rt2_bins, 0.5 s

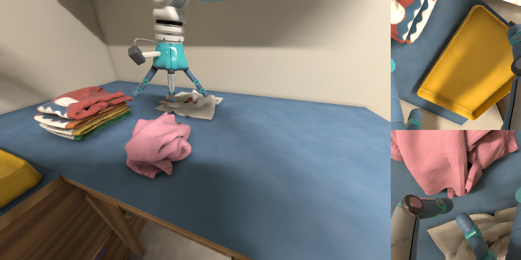R 511 66 119, 6 8 -99, 98 17 7, 10, tips 0 -13 121, 92 0 112, 0 10 120, -94 0 110. L 380 411 318, 0 0 -100, -51 -86 0, 126, tips 0 73 123, 93 0 112, 0 -72 123, -93 0 112. Base. Head 0 34. Camera 165 0 246, 83 0 -56, 0 -100 0

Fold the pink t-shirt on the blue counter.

0 126 131 124 132 117 201 210 128 128 128 129 128 127 128 128 128 128 128 128 128 128 128 128 128 128 0 128 128 128 128 128 128 128 128 128 128 128 128 128 128 128 128 128
